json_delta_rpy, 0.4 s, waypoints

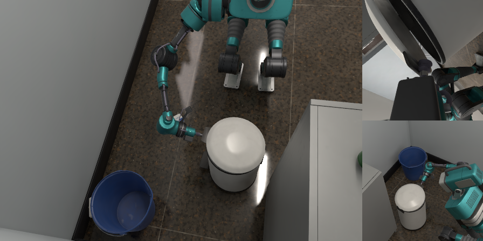R 586 -158 381, -1 93 -38, -32 -36 -88, 40. Camera 1072 -13 1546, -42 -20 -89, -19 97 -13

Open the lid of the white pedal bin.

{"arm": {"position": {"x": 4.4, "y": 33.8, "z": 90.3}, "rotation": {"roll": -0.3, "pitch": -2.9, "yaw": 3.5}}}
